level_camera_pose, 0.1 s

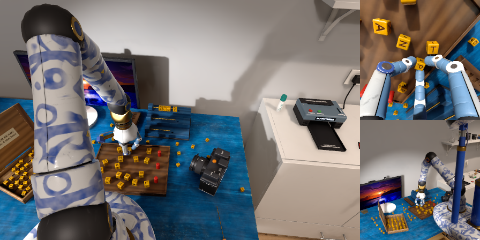R -183 697 577, -1 100 8, 0 -8 100, 19, tips 0 -16 147, 16 9 147, -16 9 147. Base. Camera 731, 2 68 73, 100 -3 0
R454674394499600508500492600019t500500500i500500500m500500500 B500500500

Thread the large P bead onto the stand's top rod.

R454674394499600508500492600004t500504498i495497497m506497497
